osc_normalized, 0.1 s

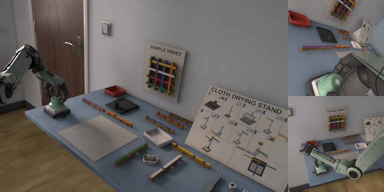R 526 275 885, 0 0 -100, 56 -83 -1, 46, tips 20 24 148, 31 88 150, 8 89 150, -13 48 77. Base. Camera -64 -728 1421, 74 54 -40, 62 -78 9

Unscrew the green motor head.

[-0.003, 0.000, -0.005, -0.002, 0.001, 0.209, 0.48, 0.000, 0.000, 0.000, -0.001, -0.009, 0.000, 0.000, -0.010, 0.000, 0.000, 0.000, -0.013, 0.000, 0.000, 0.000]
